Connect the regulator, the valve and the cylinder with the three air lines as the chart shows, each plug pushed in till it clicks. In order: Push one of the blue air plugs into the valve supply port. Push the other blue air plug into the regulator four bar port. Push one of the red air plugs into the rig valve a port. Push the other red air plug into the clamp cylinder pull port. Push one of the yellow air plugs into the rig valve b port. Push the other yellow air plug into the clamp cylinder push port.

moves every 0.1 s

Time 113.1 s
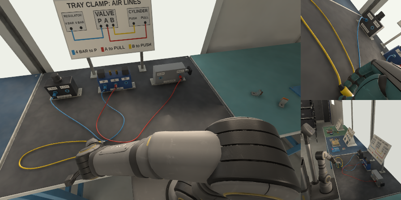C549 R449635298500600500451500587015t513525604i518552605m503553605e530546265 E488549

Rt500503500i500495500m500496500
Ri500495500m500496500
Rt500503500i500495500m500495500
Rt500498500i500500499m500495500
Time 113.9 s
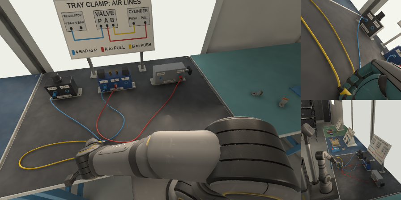C549 R449635298500600500451500587009t513527604i518548605m503548605e529546265 E488549

Rm500495498
R501498501i500489496
R501488501
R501478503500499500500
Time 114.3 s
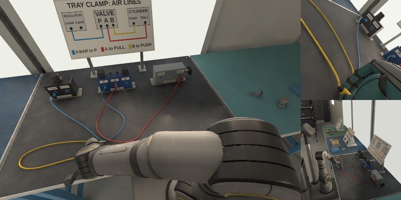C549 R449634298500600500451500587008t513527604i519547605m503548605e530546265 E488549

R504472513500495501500
R508473527500489501500
R513478545499482501500
R517483558499477501500
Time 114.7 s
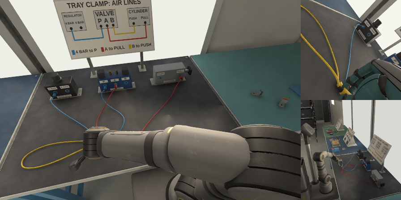C549 R451626307500600499441501580008t513527604i519547605m503548605e535546262 E488549

R519486565500474502500
R520488567501473503500
R520490567502472503500
R520492567502472503500
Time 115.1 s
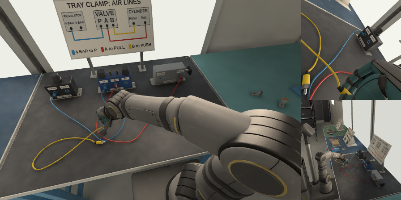C549 R457622327498600498420500560008t513528604i519547605m503548605e537546268 E488549

R520494566502471502500
R520496566502469503500
R518498565503467504500
R516500563503465505500
